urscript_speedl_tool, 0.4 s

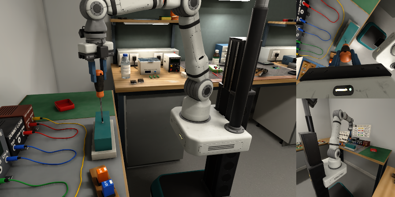R -171 213 680, 0 100 0, 66 0 75, 31. Base. Camera 481, 1 39 92, 100 -2 0

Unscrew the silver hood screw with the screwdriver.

speedl(in_tool([-0.002, 0.005, 0.000, 0.00, 0.01, 2.23]), a=5)
rq_move(206)
set_base([0.000, 0.000, 0.000])
